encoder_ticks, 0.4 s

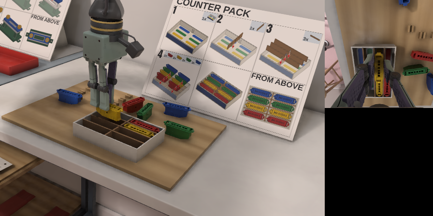R joints -48 110 80 113 -113 -91 -150, 649 -90 905, 0 0 -100, 99 -10 0, 19. Torso joints 583. Camera 44 -477 1236, 83 34 -43, 42 -90 10
1499,3305,2960,3329,764,1017,338,19,583

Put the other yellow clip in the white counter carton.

1497,3291,2979,3343,783,1032,328,0,583
